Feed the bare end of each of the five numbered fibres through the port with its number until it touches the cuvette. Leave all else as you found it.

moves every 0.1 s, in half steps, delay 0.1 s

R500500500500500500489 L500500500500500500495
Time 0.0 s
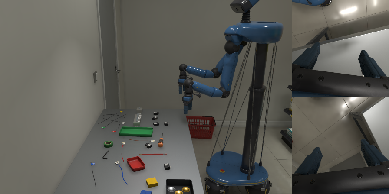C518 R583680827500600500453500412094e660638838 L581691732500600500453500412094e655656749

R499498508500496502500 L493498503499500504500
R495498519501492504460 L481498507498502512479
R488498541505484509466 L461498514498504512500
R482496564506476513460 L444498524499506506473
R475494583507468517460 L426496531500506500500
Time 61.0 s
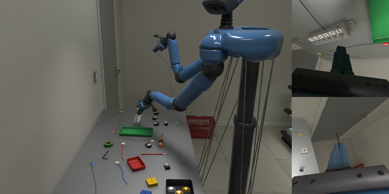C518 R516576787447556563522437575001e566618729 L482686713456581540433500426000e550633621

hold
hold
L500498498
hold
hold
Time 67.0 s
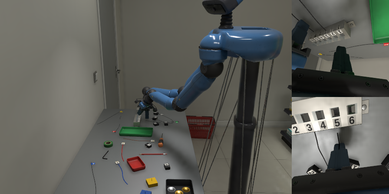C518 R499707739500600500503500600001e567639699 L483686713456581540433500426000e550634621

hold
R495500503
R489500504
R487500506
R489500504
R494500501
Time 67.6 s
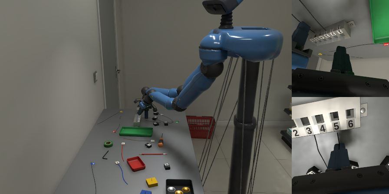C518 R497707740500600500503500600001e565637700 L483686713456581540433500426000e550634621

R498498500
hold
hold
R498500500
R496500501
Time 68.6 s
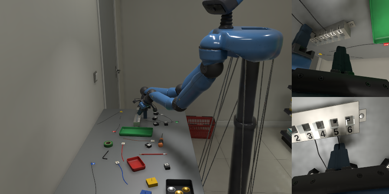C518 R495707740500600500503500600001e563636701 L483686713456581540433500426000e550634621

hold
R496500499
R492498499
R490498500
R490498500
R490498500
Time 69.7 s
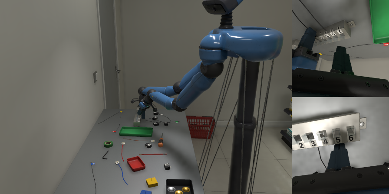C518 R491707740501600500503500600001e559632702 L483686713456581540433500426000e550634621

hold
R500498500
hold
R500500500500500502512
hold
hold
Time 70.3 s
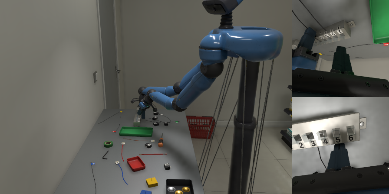C518 R491707741500600500503500600001e559632702 L483686713456581540433500426000e550634621

hold
hold
hold
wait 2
R500500500
R500502500
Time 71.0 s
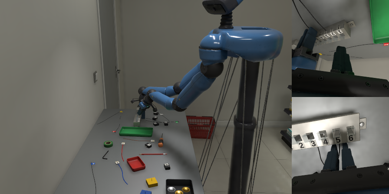C518 R491707741500600500503500600013e559632702 L483686713456581540433500426000e550634621

hold
hold
hold
R500498500500500500497
hold
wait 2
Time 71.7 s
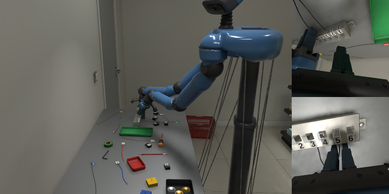C518 R491708741500600500503500600010e559632703 L483686713456581540433500426000e550634621

R500500498500500500497
hold
R500500500500500500497
hold
hold
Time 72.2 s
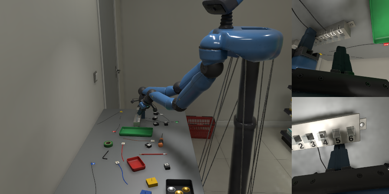C518 R491708741500600500503500600001e559632703 L483686713456581540433500426000e550634621

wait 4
R498500500
hold
hold
hold
R496498499
hold
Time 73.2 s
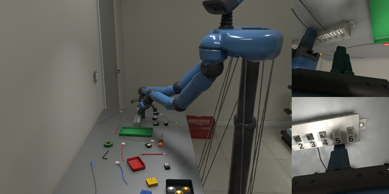C518 R491708741500600500503500600001e559631703 L483686713456581540433500426000e550634621

R496500499
hold
hold
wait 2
R498498500
hold
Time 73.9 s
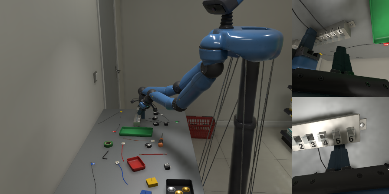C518 R491708741500600500503500600001e559631703 L483686713456581540433500426000e550634621

R498500500500500500512
hold
hold
hold
hold
hold
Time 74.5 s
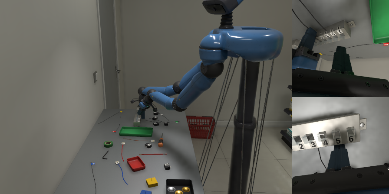C518 R491708741500600500503500600001e558631703 L483686713456581540433500426000e550634621

hold
hold
hold
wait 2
R500494500 L493500491500500500506
R500488500 L483500479498502498510
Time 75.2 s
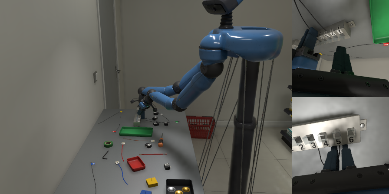C518 R490708741500600500503500600013e559631703 L483686713456581540433500426000e550634621

R502474498 L466500460
R506462499500498500500 L452500444497504495515
R510448498500496500500 L442500430495506495500
R511440494500490498500 L433500423495506495509
R504448484501476496500 L432502419495504495500
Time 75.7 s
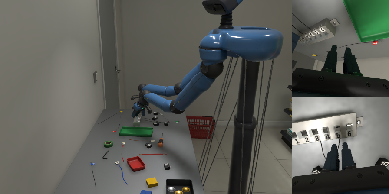C518 R492697740500600500501500600013e562634701 L470687699460583538430500428026e543636613

R494460475501460492500 L432502417495504493505
R479476466502440490500 L435502413493506493500
R468488461504426488500 L439500412493506495500
R462496458506420487500 L445502409495506495500
R460496457508416489500 L450502403495506495500
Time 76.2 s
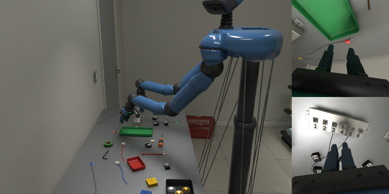C518 R488690733506600503458500591013e557632698 L454687678467587536427500432034e536636606

R458496457509416491500 L452500404493506495500
R460496455511416492500 L454500404493504495500
R458496455511416494500 L456500402493504495500
R459498453511416496500 L461502399493506495500
R459498449512416498500 L465500397493506495500
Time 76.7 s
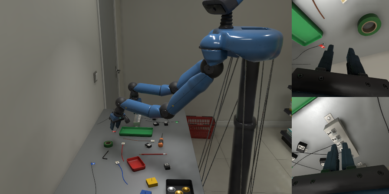C518 R475689720505598520403500525013e550628687 L440688648474591532423500436034e527634594

R462498447514416500500 L472500396493506495500
R462496446514416504500 L476500395493506495500
R460496443511416506500 L478500393493504495500
R461496441511416506500 L482500394493504495500
R461496441511418508500 L484502394493506495500
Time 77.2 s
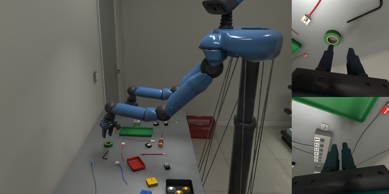C518 R464688705483595528415500447013e554634679 L432688619480594527420500440034e521633583

R461498437509416509500 L488502393493506495500
R464496434506416511500 L495500392493506495500
R468496430504416513500 L501500391493506495500
R471496427504416515500 L503500389491506495500
R475496425502416514500 L507500392491506495500
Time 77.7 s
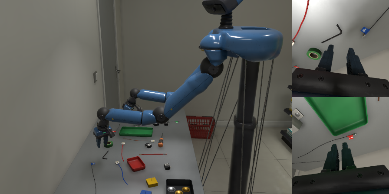C518 R454688687457590509479500402013e559639676 L430688589486597522416500445034e518631571

R477496424498416514500 L509500392493506495500
R478496422496416512500 L513502391492506497500
R479496424496416512500 L519502392490506496500
R484496431494424511500 L524502395491506495500
R489496442493436509500 L528500395491506495500
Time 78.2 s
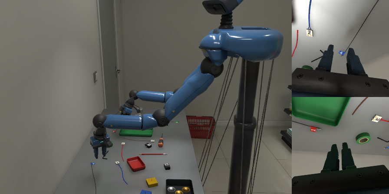C518 R448687666454584471555501416013e553634677 L434689559491598515413500451034e518631560

R494496459493454505500 L532500396493506495500
R498496475496472501500 L534500396492506497500
R500498490498486500500 L540500397490506496500
L546500400491506495500
L550500402491506495500
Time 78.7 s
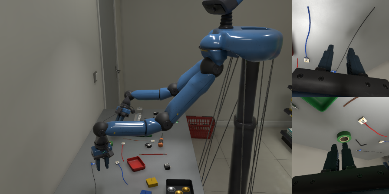C518 R446686657463581454578500437013e547627678 L442689533495599509410500455034e521632551

L551500405490506496500
L548500414492506497500
L542500428492506497500
L530500450494504497500
L517500468
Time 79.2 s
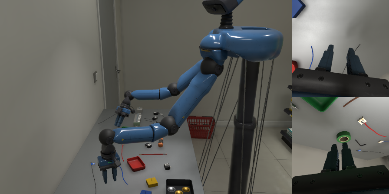C518 R446686657463581454578500437013e547627678 L456689507499600501408500461034e528634542

L506500485498500500500
L503500496498500500500
hold
L500498502
hold
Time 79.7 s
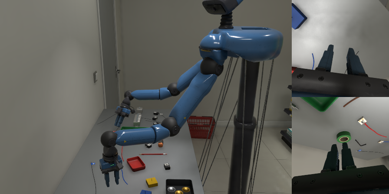C518 R446686658463581454578500437013e547627678 L457689504500600500408500461034e528634541

hold
B499502498
B496508491
B491517480
B487526471
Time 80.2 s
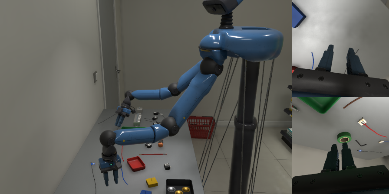C518 R448687660462581455576499435013e549627676 L454689506500600500407500464034e526634540

R503496492 B484532464
B482536459
B481538457
B482538457
B484535460
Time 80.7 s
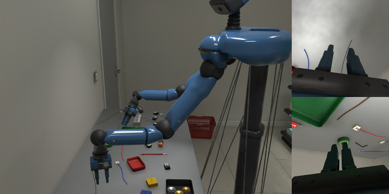C518 R460686662455581462565500424013e562627664 L442689509500600500402500479034e518634533

B486529466
B488523473
B492514483
B497506493
hold
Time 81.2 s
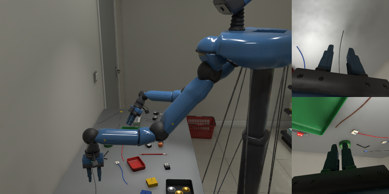C518 R466686663452581466558500419013e568627656 L435690513500600500401500487034e513634530

hold
hold
hold
hold
hold
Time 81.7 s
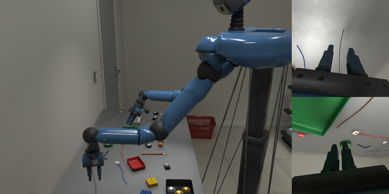C518 R466686664452581466558500419013e568627657 L435689514500600500401500487034e513634530

hold
hold
hold
L500502500500500500497
L500508500
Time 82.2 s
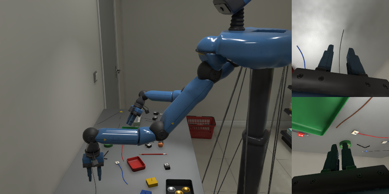C518 R466686664452581466558500419013e568627657 L435690514500600500401500487034e513634530

L500518500
L500528502500500500497
L497542504
L497550504500498500497
L497548504
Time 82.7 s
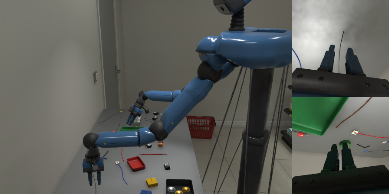C518 R466686664452581466558500419013e568627657 L435699514500600500401500487026e513633530

L497542504500500500497
L498530502
L498516500500500502497
L500506500
hold
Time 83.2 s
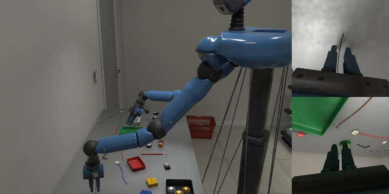C518 R466686664452581466558500419013e568627657 L434706514500600500401500487020e511632530

hold
L500500500
hold
L500500500500500500497
L500508500
L500516498
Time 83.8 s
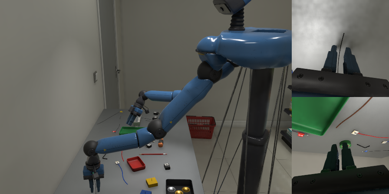C518 R466686664452581466558500419013e568627657 L434707515500600500401500487020e511632530

L500522498500500500497
L500524500
L498518500
L498508500
hold
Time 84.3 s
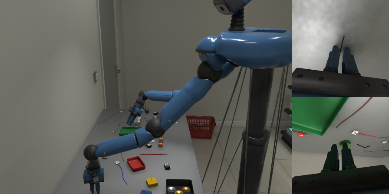C518 R466686664452581466558500419013e568627657 L434712514500600500401500487014e509629530

L500504500
hold
hold
L502504500500500500497
hold
hold
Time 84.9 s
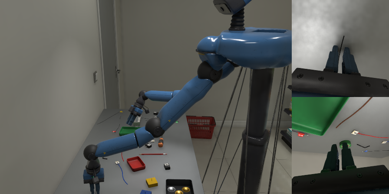C518 R466686664452581466558500419013e568627657 L434712514500600500401500487012e509630530

L502504500500500500497
hold
L500504500500500500497
hold
hold
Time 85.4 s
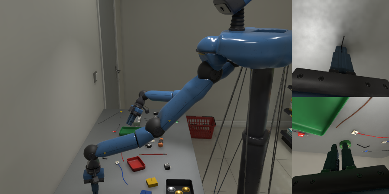C518 R466686664452581466558500419013e568627657 L434712514500600500401500487002e509630530

hold
L500504500500500500497
hold
hold
L500496500
L500486502
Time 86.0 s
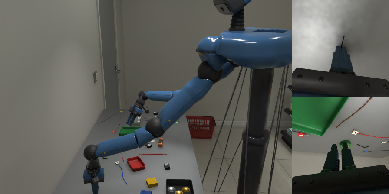C518 R466686664452581466558500419013e568627657 L434712515500600500401500487001e509630530

L497466506
L496448510
L494430515
L491420521
L482414527500506500500
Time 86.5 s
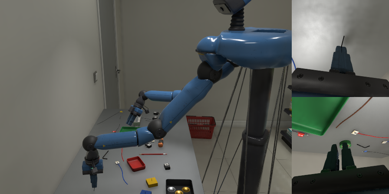C518 R466686664452581466558500419013e568627657 L432696518500600500401500487001e511632532

L474412536500510500500
L467416543500516498500
L462420551500520498500
L461422557500522500500
L460426563500524500500
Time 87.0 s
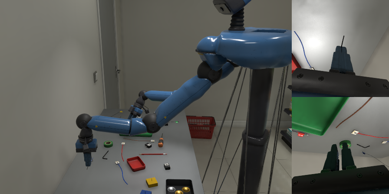C518 R466686664452581466558500419013e568627657 L423674530500600500400500502001e503624537

L461432569500522498500
L462434573500522500500
L464440577501520504500
L465444580501518506500
L468442576500518512500
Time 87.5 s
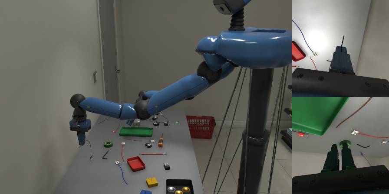C518 R466686664452581466558500419013e568627657 L413656551498600500403498522001e493610547

L471436568501522516500
L476426549501526518500
L483416534499530518500
L495420530499532518500
L509432536499530518500
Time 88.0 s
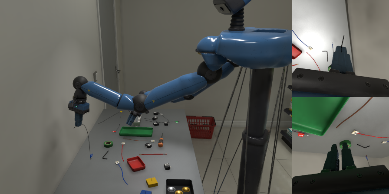C518 R466686664452581466558500419013e568627657 L407638564483599502412484544001e492607553

L524456552499526518500
L536474570499524518500
L546488584501520518500
L551496589503518517500
L557500590506518515500
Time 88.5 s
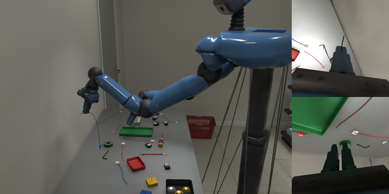C518 R466686664452581466558500419013e568627657 L418629584465593509430468564001e501619562

L559498586506518515500
L564498583504518513500
L569498579504520511500
L571498578504520511500
L573498576506520511500
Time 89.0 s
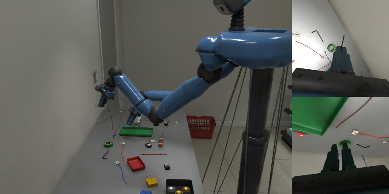C518 R466686664452581466558500419013e568627657 L436628607456588520447457573000e515631570

L575498574507520509500
L578498569505520509500
L583498566505520509500
L587498562505522507500
L590496559505522505500
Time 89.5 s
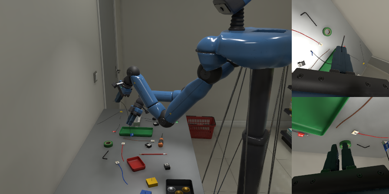C518 R466686664452581466558500419013e568627657 L458628626454582533466449579000e529639575

L591496555505522507500
L594498549505522507500
L596498545505522505500
L599498540507522505500
L602498536507522505500
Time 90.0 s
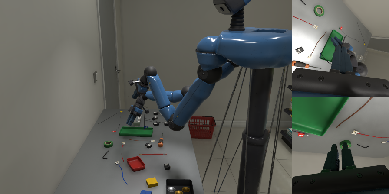C518 R466686664452581466558500419013e568627657 L484627639457577546486443581000e542645576

L603498530505524505500
L603496526505524505500
L606496521506524503500
L605498516506524503500
L595500511506522503500
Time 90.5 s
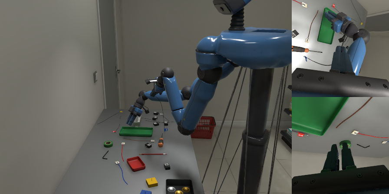C518 R466686664452581466558500419013e568627657 L510626645464573558505440580000e553649573

L582498507504518501500
L558498505502514498500
L534500503500510498500
L516500502
hold
